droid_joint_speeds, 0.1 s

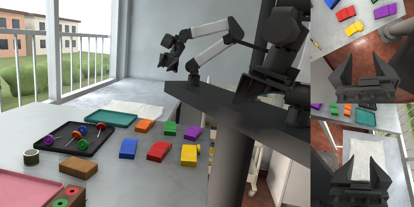R joints -37 -49 157 50 49 101, 262 -272 955, 62 35 -70, 68 -69 26, 46. L joints -21 -8 120 62 78 102, 338 322 959, 18 -16 -97, -84 -53 -7, 60. Camera 778 763 1090, -41 -87 -27, -91 41 8

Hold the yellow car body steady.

[0.87, 0.00, -0.04, -0.29, 0.51, 0.20, 0.39, 0.24, 0.40, -0.29, -0.06, 0.29, -0.40, 0.20]
